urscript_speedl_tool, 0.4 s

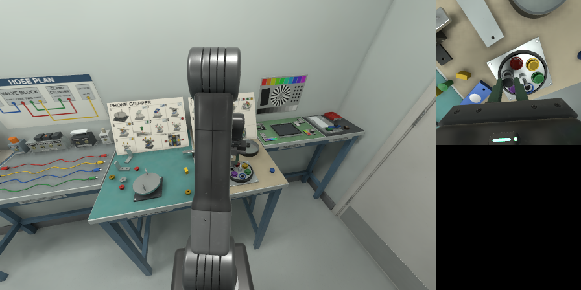R 76 575 601, 0 100 0, 99 0 -15, 24. Base. Camera 648, 0 62 79, 100 0 0

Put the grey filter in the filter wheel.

speedl(in_tool([0.000, -0.003, 0.014, 0.00, 0.00, 0.00]), a=5)
rq_move(254)
set_base([0.000, 0.000, 0.000])
